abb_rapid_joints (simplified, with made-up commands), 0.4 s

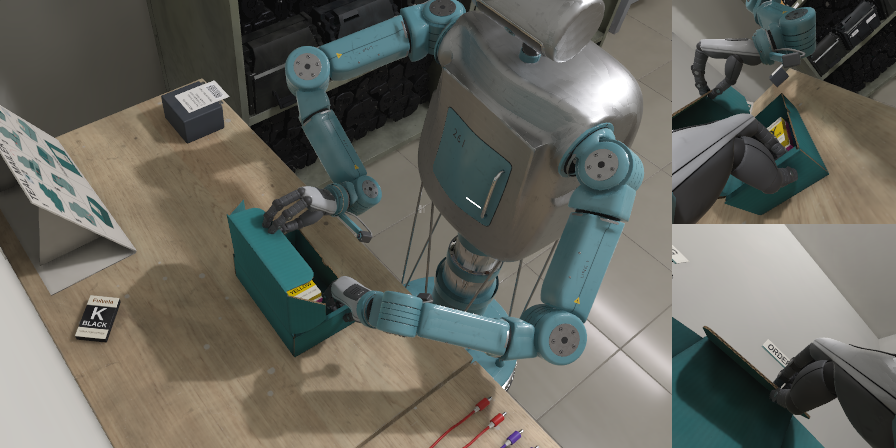R joints 85 18 -119 104 -39 -101 116, 569 -40 214, 97 5 -25, 25 1 97, 0, tips 16 38 124, 20 52 124, 3 54 126. L joints 47 31 -40 91 80 -71 -44, 494 102 62, 3 -17 -99, -19 97 -17, 5, tips 13 -35 124, 17 -53 125, 3 -56 124. Torso joints 347. Base. Camera 916 645 1169, -37 -52 -77, -85 53 5
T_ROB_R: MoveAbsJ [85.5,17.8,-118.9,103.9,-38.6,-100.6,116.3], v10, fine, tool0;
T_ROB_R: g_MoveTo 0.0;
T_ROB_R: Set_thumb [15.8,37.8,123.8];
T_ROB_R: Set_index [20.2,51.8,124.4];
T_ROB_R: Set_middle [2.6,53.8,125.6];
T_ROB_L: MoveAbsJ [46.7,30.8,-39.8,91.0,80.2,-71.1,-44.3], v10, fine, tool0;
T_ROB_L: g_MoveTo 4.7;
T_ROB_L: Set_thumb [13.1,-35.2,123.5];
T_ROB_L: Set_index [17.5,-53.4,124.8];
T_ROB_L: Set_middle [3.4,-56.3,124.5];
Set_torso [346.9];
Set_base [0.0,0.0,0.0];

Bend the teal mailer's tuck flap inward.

T_ROB_R: MoveAbsJ [86.1,18.6,-117.7,105.6,-35.7,-99.2,115.2], v20, fine, tool0;
T_ROB_R: Set_thumb [15.8,36.6,123.8];
T_ROB_R: Set_index [20.4,52.9,124.4];
T_ROB_R: Set_middle [3.0,54.8,125.6];
T_ROB_L: MoveAbsJ [46.7,30.8,-39.7,90.9,80.2,-71.0,-44.3], v10, fine, tool0;
T_ROB_L: g_MoveTo 5.0;
T_ROB_L: Set_thumb [13.3,-34.1,123.6];
T_ROB_L: Set_index [17.0,-54.6,125.0];
T_ROB_L: Set_middle [3.6,-57.5,124.7];
Set_base [0.1,-0.1,0.0];
